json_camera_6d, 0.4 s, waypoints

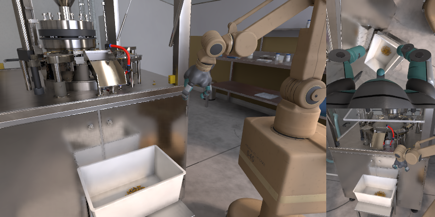R 120 -72 855, -24 70 68, 36 71 -60, 75, tips 0 -46 118, 42 24 119, -42 24 119. Camera 1236, 0 -94 -34
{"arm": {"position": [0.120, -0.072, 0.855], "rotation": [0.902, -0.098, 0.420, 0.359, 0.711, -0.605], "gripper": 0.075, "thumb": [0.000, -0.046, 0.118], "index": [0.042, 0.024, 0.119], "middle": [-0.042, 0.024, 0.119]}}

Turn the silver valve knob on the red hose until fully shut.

{"arm": {"position": [0.052, -0.120, 0.902], "rotation": [0.806, -0.162, 0.570, 0.417, 0.838, -0.351], "gripper": 0.052, "thumb": [0.000, -0.035, 0.111], "index": [0.031, 0.018, 0.111], "middle": [-0.031, 0.018, 0.111]}}
